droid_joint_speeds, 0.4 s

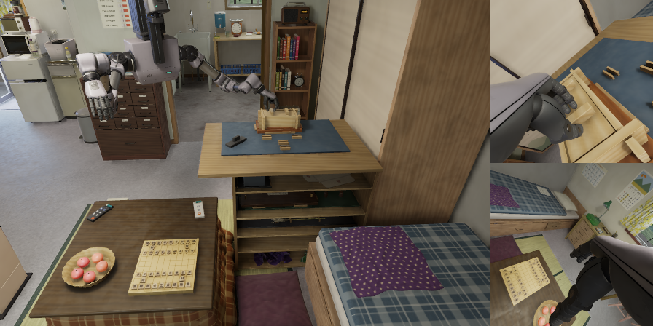R joints 58 26 95 27 -115 2, 593 -425 391, 0 0 -100, 100 0 0, 96, tips 15 -12 123, 26 105 124, 5 106 125, -16 106 122, -40 102 103. L joints 6 45 104 10 -86 61, 481 576 144, 6 8 -100, -58 -81 -10, 28, tips 15 -25 125, 22 -69 126, 5 -68 125, -11 -40 66, -27 -37 59. Torso joints 782. Base. Camera 2009 -599 914, -72 46 -52, 54 84 -1

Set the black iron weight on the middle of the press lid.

[0.00, 0.00, 0.00, 0.00, 0.00, 0.00, 0.00, 0.000, 0.000, 0.000, 0.000, 0.000, 0.000, 0.000, 0.000, 0.000, 0.000, 0.000, 0.000, 0.000, 0.000, 0.000, 0.16, -0.31, 0.28, -0.08, -0.24, -0.42, 0.63, 0.000, 0.004, 0.000, 0.000, -0.004, 0.000, 0.000, -0.004, 0.000, 0.000, 0.000, 0.000, 0.000, 0.000, 0.000, 0.000, 0.000, 0.000, 0.000]
